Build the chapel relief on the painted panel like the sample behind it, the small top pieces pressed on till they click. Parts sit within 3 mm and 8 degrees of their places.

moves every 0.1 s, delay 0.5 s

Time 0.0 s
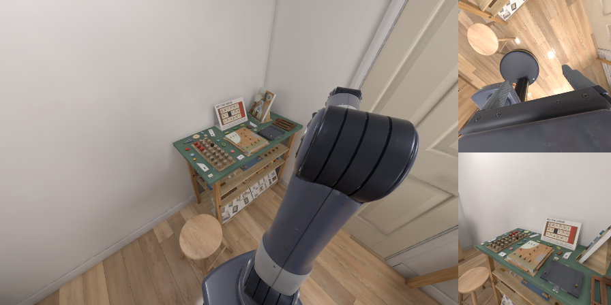C541 R583598358500600500594500535110e538526287

hold
B501497502
B503489507
B506477515
B508466522
B511457528
B514450533
B516443538
B517439541
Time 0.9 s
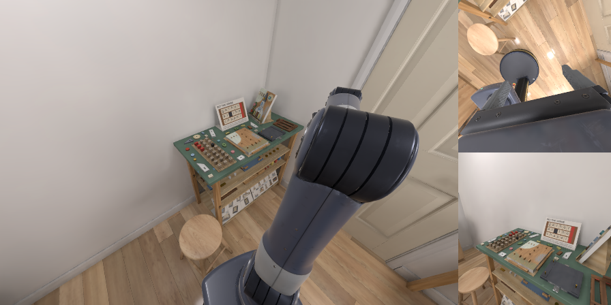C540 R584598358500600500594500535110e538526287

B517438541
B517438541
B517440539
B516445537
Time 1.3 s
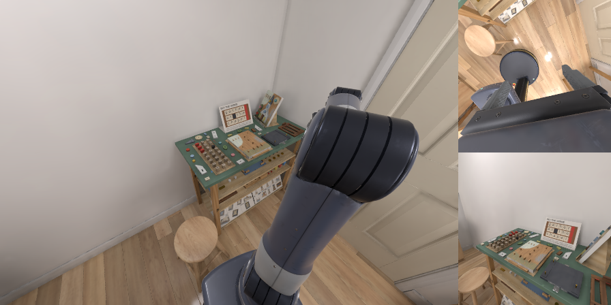C540 R584598358500600500594500535110e536526286

B513452532
B510460527
B508469520
B505480513
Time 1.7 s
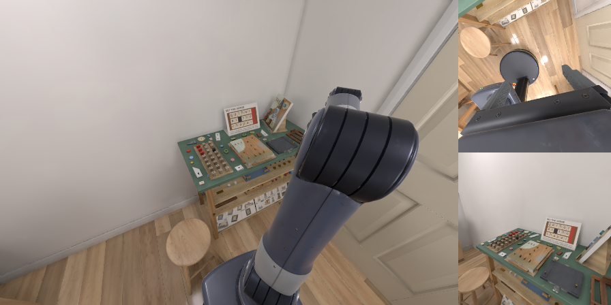C541 R583598358500600500594500535110e536526285

B503491506
R498499498 B504495501
B511490499
B520481499
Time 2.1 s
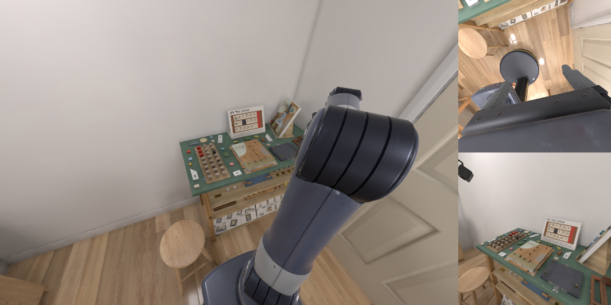C541 R583598358500600500594500535110e536526286

B529473500
B535467500
B541462499
B545458499
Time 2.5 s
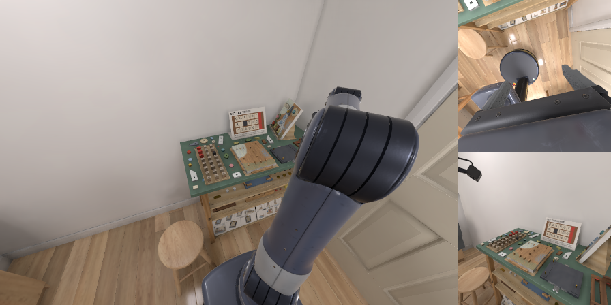C540 R583598358500600500594500535110e538526287

B546457499
B545457499
B544458500
B540462500
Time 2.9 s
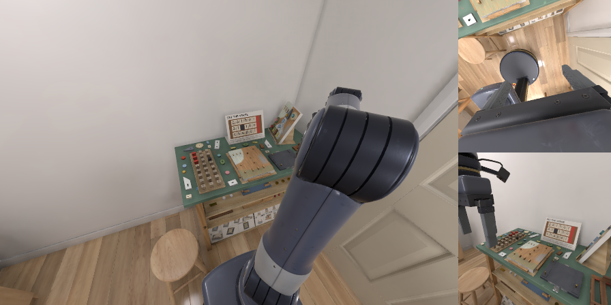C540 R583598358500600500594500535110e537526285

B536466499
B529473499
B521480500
B513488500
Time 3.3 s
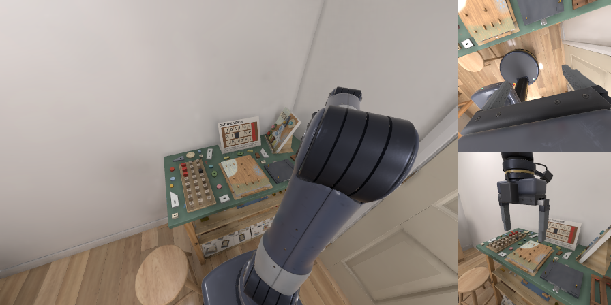C541 R583598358500600500594500535110e537526284

hold
hold
hold
hold
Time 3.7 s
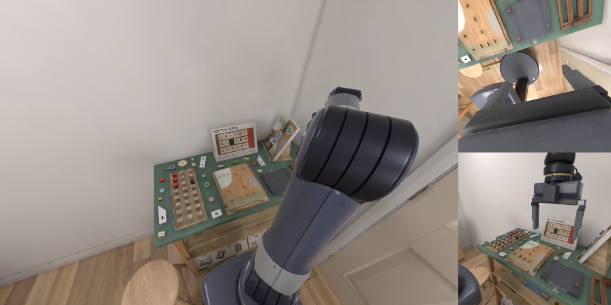C541 R583598358500600500594500535110e537526285

hold
hold
R504488489500500500460
R506479481500500500460
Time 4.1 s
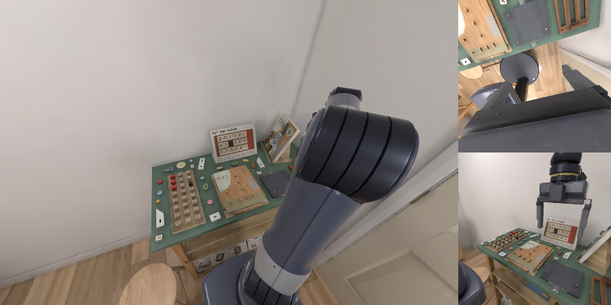C540 R583598358500600500594500535110e538526287

R502487491500501500460
R495503509500501500460
R489518524500501500460
R485528532500501500467
R484533536
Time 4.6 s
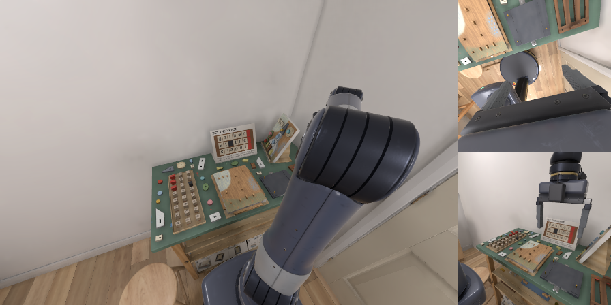C541 R584596356500600500594500535106e538526286

R484532537500501500500
R484532537
R484532536501501500500
R485532536501501500500
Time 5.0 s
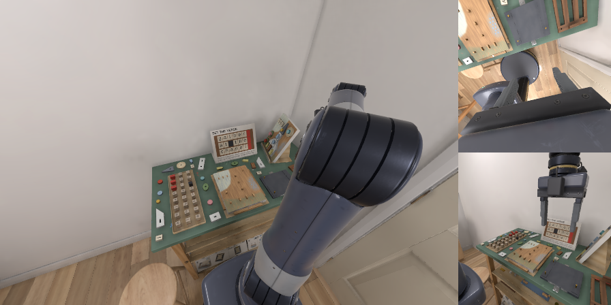C540 R583596358500600500594500534070e538526287

R485531536
R484532536500501500500
R484532536
R484532536501501500500
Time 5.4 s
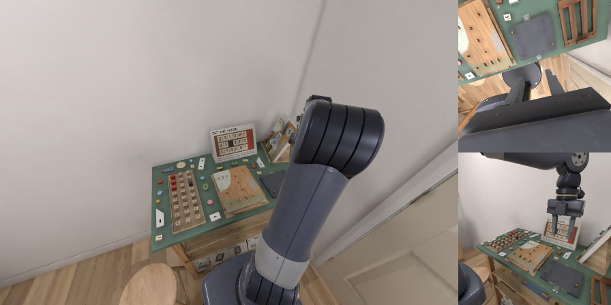C541 R575611374500600499595500532046e541530300

R484532536501501500500
R484532536501501500500
R485532536501501500500
R485532535501501500500
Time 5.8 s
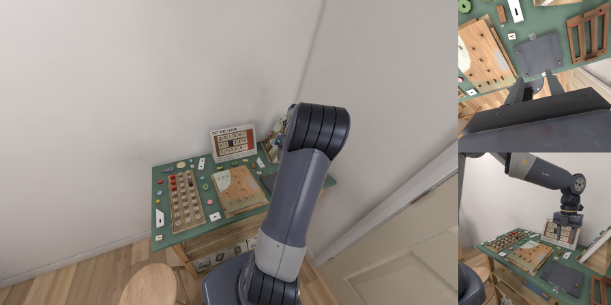C541 R568625390500600499595500531046e543537316

R486533533501501500500
R489533525501501500500
R493532517
R495531510
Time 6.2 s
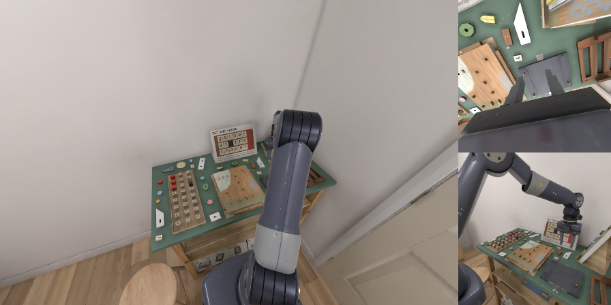C541 R561640407500600499596500529046e543548331

R498527504
R500516501
hold
hold
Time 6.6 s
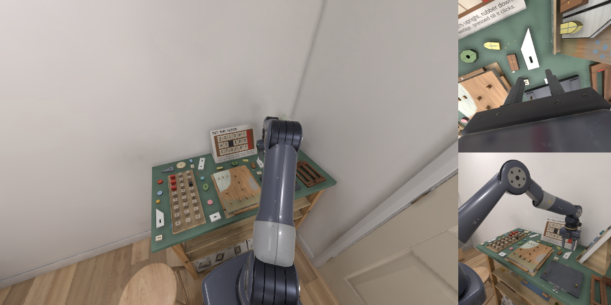C541 R556655420500600500596500528046e542561344

hold
hold
hold
R500499498
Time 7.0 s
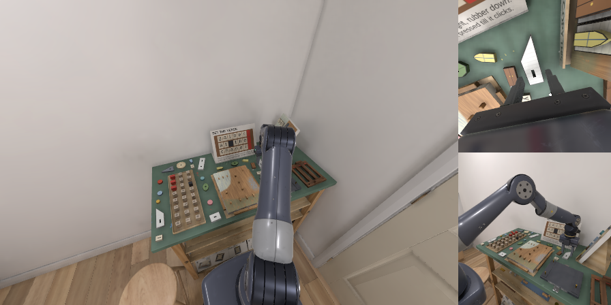C541 R554666423500600500596500528046e542569349

R500498498
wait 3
R499505500
R498510501500501501500
R498511501
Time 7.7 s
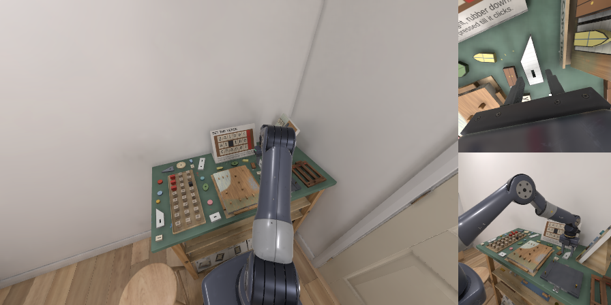C541 R554666423500600500596500528046e542568349

R500509500
R500505499
hold
hold
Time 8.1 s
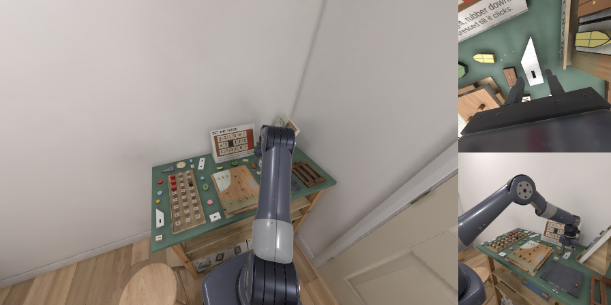C541 R554668424500600500596500528046e542569349

R500499499500500500460
R500499499500500500460
R500499499500500500460
R500499499500500500464
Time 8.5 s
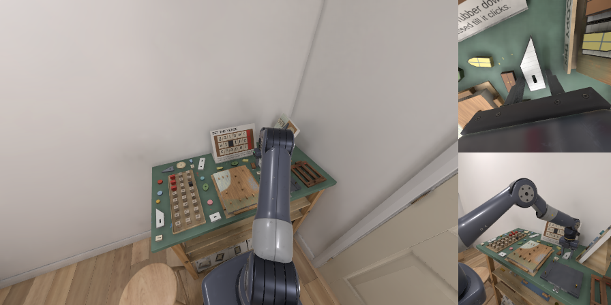C541 R554671424499600500596501527046e542571350

R500498499
R500490499
R499480497
R495472490
R490469481
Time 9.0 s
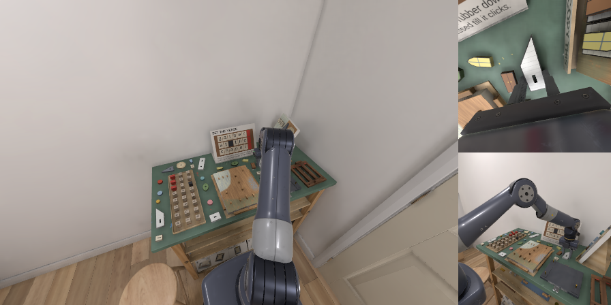C541 R554671424499600500596501527035e542571350

R484476470500499500500
R478486461499498500500
R476494457499498500500
R476497455500498500500
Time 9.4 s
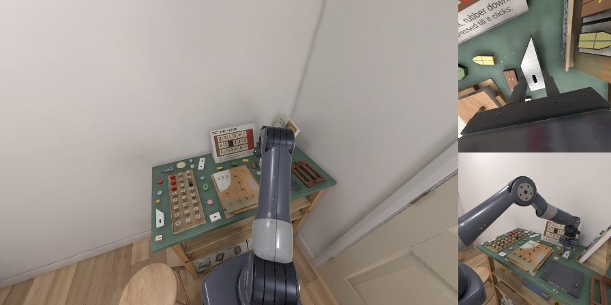C541 R553667423499600500596501527035e542569349

R476499455
R475499455500498500500
R476500457
R476500457499499501500
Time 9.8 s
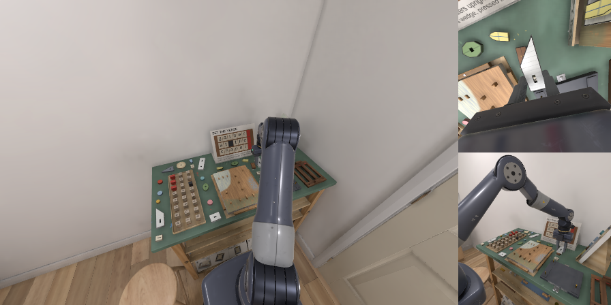C541 R547657412500600500596500528035e538555339

R476499456499498501500
R476499456
R476500456500498500500
R477502459
